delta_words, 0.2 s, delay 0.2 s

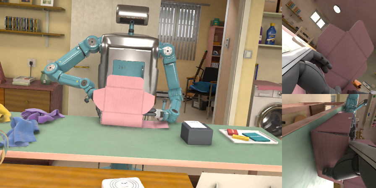R -185 424 1550, 0 66 -75, 100 1 1, 12, tips 16 47 123, 21 75 125, 4 73 124. L 27 385 1571, -100 -2 -3, -4 19 98, 48, tips 16 -16 121, 21 -79 125, 4 -80 126. Base. Camera 460, 1 18 98, 100 -8 0

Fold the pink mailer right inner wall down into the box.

R right 1 down 3 away 1 ccw 1 tipright 9 close 11t502528485i499489498m500494498 L right 1 down 11 away 3 tipaway 1 tipright 1 open 10t487512499i500500500m497503499 B500500500
